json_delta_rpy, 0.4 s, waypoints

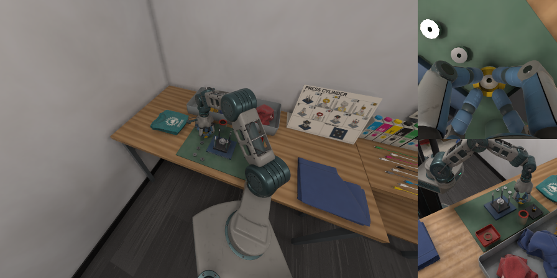R 638 64 54, 0 0 -100, 84 -55 0, 26, tips 0 -22 157, 23 0 157, 0 23 155, -23 0 157. Base. Camera 16 149 733, 64 -12 -76, -18 -98 0

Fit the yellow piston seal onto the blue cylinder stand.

{"arm": {"position": {"x": 0.1, "y": 0.0, "z": -0.1}, "grip": 0.36, "thumb": {"thumb_x": 0.0, "thumb_y": -16.7, "thumb_z": 0.7}, "index": {"index_x": 16.2, "index_y": 0.0, "index_z": 0.1}, "middle": {"middle_x": 0.0, "middle_y": 15.9, "middle_z": 2.5}, "ring": {"ring_x": -15.0, "ring_y": 0.0, "ring_z": 0.4}}}
